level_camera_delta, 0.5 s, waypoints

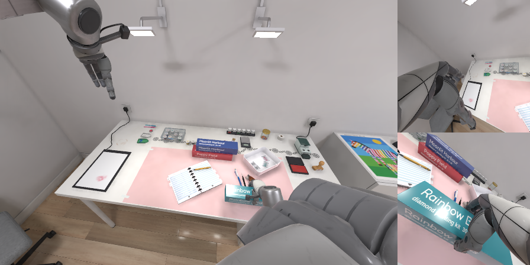R 295 789 396, 0 100 0, 14 0 99, 69, tips 12 8 134, 25 92 135, 7 93 135, -10 94 131. L -299 207 474, 0 100 0, 60 0 -80, 104, tips 9 10 133, 25 -112 135, 6 -113 135, -11 -113 131. Camera 877, 0 65 76, 100 0 0

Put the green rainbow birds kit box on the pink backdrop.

R503544494500500500485t499525497i499487499m500493499r500497500 L500500501500500500500
